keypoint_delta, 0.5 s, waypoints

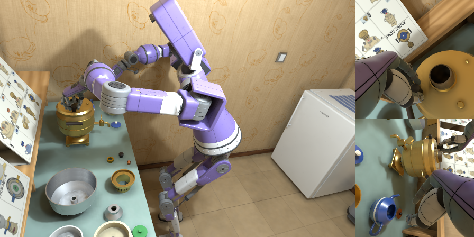R -320 707 1292, -64 76 13, -20 0 -98, 14, tips 15 26 124, 15 67 125, 6 44 75, -10 41 66. L -378 662 962, 1 100 -1, 96 -1 27, 17, tips 16 -31 124, 23 -62 125, 6 -64 125, -10 -43 56. Base. Camera 909, 9 56 83, 99 -16 0

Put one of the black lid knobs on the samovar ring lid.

R500500500499500500499500500t501500500i501500500m499500500r500500500 L501501497482500477520500526t501485495i499506498m500508497r500500500 B500500500
